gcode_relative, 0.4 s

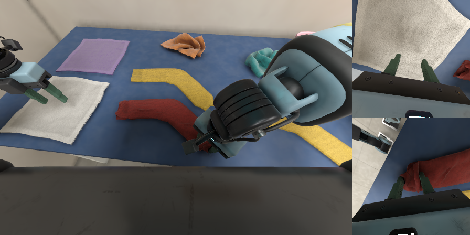R 321 -93 14, 4 5 -100, 73 68 6, 42. L 457 414 62, 0 0 -100, 9 -100 0, 55. Base. Head 0 61. Camera 213 0 377, 48 0 -87, 0 -100 0

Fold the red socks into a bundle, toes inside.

T1 G91 G1 X4.2 Y4.2 Z0.2 A-0.1 B0.1 C0.1 S28.8
